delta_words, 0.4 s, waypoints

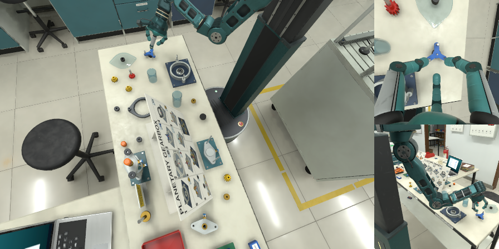R -139 685 734, -34 94 7, 21 0 98, 39, tips 0 -28 152, 24 14 152, -24 14 152. Base. Camera 787, 6 93 37, 100 -6 0

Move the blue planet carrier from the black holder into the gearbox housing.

R left 29 down 70 away 8 tipnear 5 tipright 19 open 3t500499500i502500500m499501500
